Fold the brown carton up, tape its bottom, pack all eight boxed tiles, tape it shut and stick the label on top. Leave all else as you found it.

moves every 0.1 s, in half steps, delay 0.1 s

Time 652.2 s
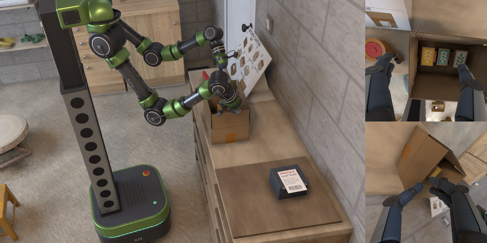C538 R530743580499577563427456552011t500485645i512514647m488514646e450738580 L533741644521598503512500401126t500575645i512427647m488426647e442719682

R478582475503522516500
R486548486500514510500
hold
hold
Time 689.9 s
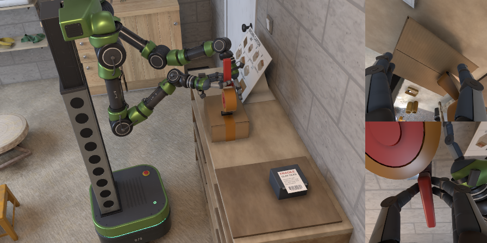C538 R531720610599504513487506599016t500483645i512516646m488516646e403762594 L540751637499600502553503415126t500575646i512426647m488427647e452718677

R486506589 L551354479507540491500
R487506591 L532376483505534491500
R487506591 L517414491503524491500
R489506593 L508454497501514496500
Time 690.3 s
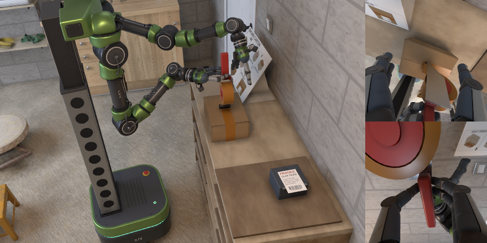C538 R529720624599504513487506599016t500483645i512516646m488516646e408762596 L551727634504600506534505406126t500575646i512426647m488426647e463691673

R489506591
R489506591
R489506591
R487506591 L496498501
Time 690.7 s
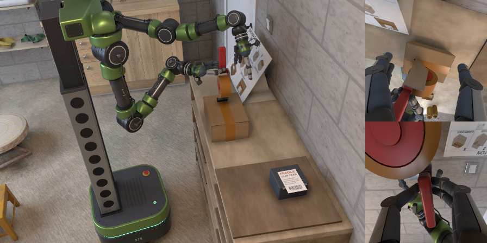C538 R528720639599504513487506599016t500483645i512516646m488516646e413762601 L553721633506600507528505404126t500575646i512426647m488426647e464685673

R487506591494498501500
R487506593486498500500
R487508595469498499500 L491508495
R488510599453498498500 L483526485498500502500
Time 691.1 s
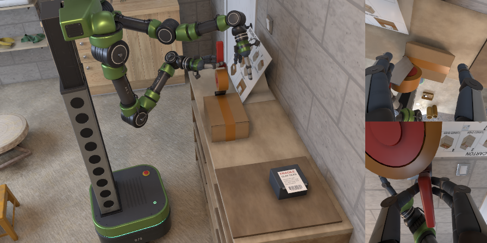C538 R526720654599504513487509599016t500483645i512516646m488516646e418761608 L553721633506600507528505404126t500575646i512426647m488426647e464685673

R486508602440498496500i500484494m500482493 L470550468497502505500
R484510600435498497500 L456572453495502507500
R483520596432500495500 L439594439493502509500
R485528594432500495500 L426610433494502511500
